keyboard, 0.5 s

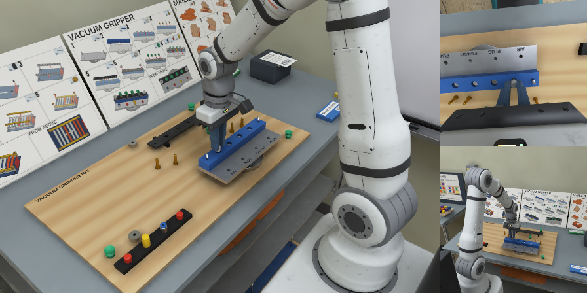R -2 590 798, 0 100 0, -63 0 -78, 13. Base. Camera 680, 0 60 80, 100 -1 0

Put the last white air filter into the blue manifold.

> f11 s1 x12
